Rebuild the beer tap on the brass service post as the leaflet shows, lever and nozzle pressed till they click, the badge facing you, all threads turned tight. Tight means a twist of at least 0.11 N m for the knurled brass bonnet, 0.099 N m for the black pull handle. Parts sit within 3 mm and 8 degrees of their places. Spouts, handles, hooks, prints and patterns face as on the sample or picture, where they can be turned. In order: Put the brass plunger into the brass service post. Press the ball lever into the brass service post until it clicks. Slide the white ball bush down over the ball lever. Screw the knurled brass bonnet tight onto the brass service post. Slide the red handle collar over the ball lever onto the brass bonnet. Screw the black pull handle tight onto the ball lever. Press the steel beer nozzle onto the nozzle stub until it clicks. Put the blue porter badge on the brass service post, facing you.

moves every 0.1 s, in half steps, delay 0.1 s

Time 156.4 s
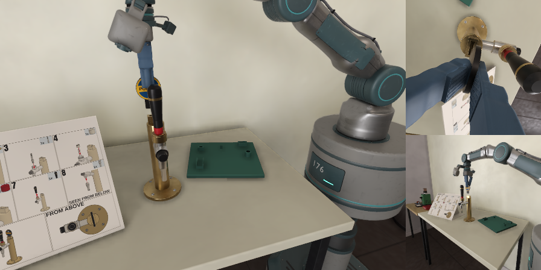C525 R461543403500600500528499404005e554491422

R503502500
hold
hold
hold
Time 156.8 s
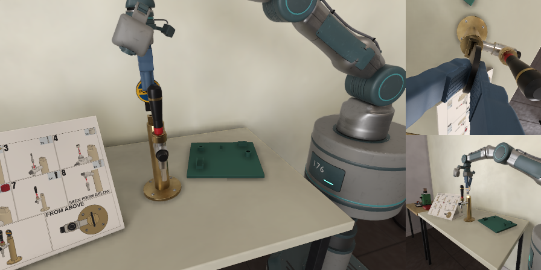C525 R461544403500600500529500404005e553491422

hold
R506498501
hold
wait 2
R509506505
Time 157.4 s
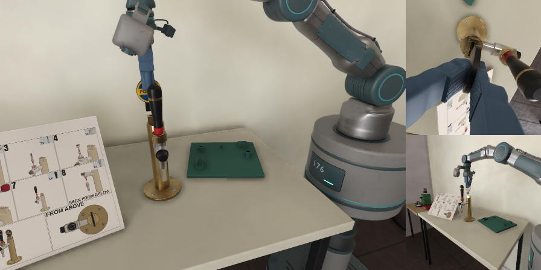C525 R461544403500600500529500404005e553491422

R513516507
R513516507500500500500
R510512503
R506510501
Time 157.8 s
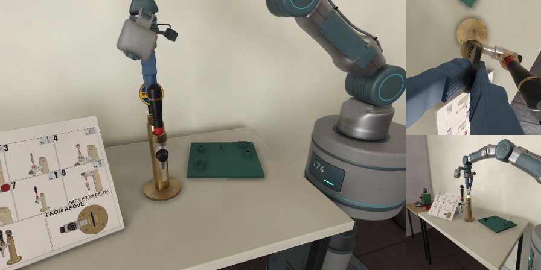C525 R463547404501600500529500404005e556488423

R504510499
hold
hold
hold
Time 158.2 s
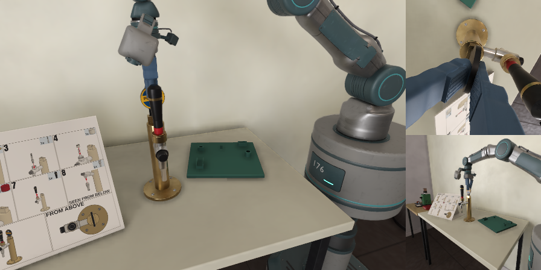C525 R463549404501600500529500404005e556487423

R503506500
R503514500
R504516499
R504512499
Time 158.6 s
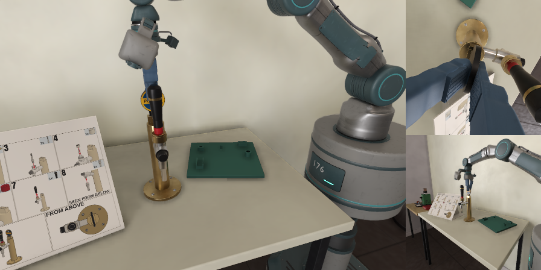C525 R463552404501600500529500404005e556487423

R504508499500500500500
R503508500
hold
hold
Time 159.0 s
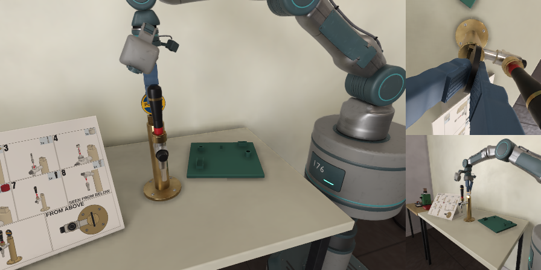C525 R463553404501600500529500404005e556488423

R503500500
R503498500500500500510
R503498500500500500508
hold
hold
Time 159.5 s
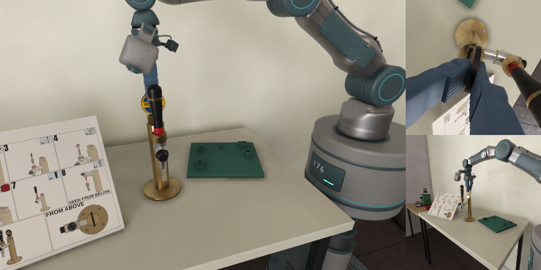C525 R463553404501600500529500404012e555488423

hold
R506496498
R506496495
hold
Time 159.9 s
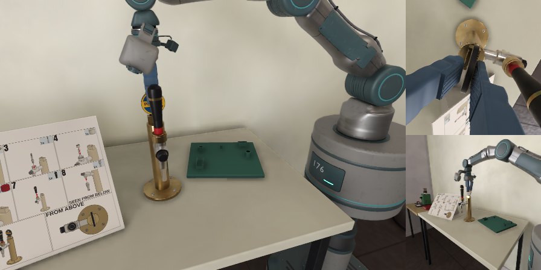C525 R463553404501600500529500404014e556488423

R503498498
hold
hold
R508472501
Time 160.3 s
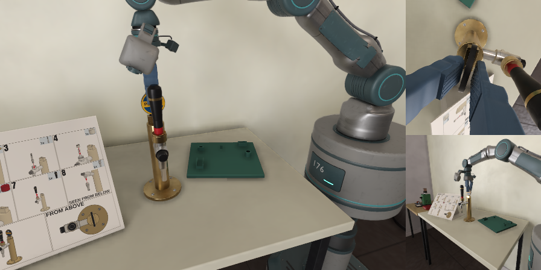C525 R463553403501600500529500404014e556488423

R517446502500500500531
R542426508
R572426514
R600434520
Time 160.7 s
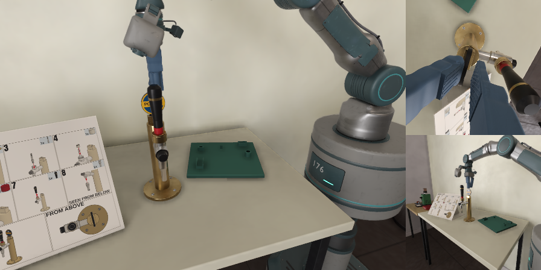C525 R471541405501600500529500404028e564478424

R611448524
R604460522
R586470518
R564480513
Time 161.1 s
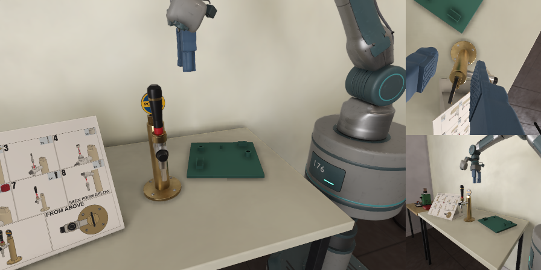C525 R492532409501600500530500404045e584462429

R543488509
R524494504
hold
R503498500
